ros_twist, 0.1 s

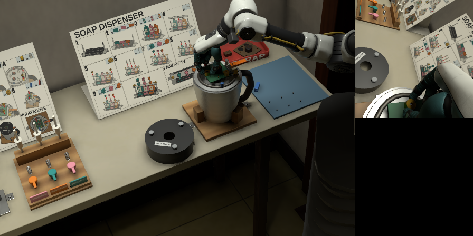R 470 -342 1002, 0 10 -99, 100 4 0, 5, tips 15 33 124, 16 62 125, 6 44 74, -10 40 66, -21 39 60. Base. Camera 202 1001 2150, 19 -69 -70, -98 -20 -7

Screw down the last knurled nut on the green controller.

twist: {linear: {x: 0.004, y: -0.002, z: -0.008}, angular: {x: -0.05, y: 0.04, z: -1.72}}
gripper: {position: 0.000}
thumb: {thumb_x: 0.002, thumb_y: 0.016, thumb_z: -0.005}
index: {index_x: 0.000, index_y: -0.014, index_z: -0.002}
middle: {middle_x: 0.001, middle_y: 0.000, middle_z: -0.013}
ring: {ring_x: 0.000, ring_y: 0.000, ring_z: 0.000}
little: {little_x: 0.000, little_y: 0.000, little_z: 0.000}
cmd_vel: {linear: {x: 0.000, y: 0.000}, angular: {z: 0.00}}
